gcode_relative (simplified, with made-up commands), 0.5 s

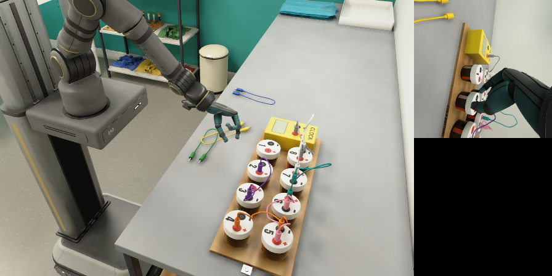R 542 51 120, 44 -46 -77, 75 65 4, 13, tips 13 21 105, 12 57 106, 6 36 62. Base. Camera 768 -670 730, -30 71 -63, 92 38 -1

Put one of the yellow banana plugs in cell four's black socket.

G91 G1 X-19.9 Y50.1 Z-5.9 A18.1 B13.2 C-16.8 S12.1
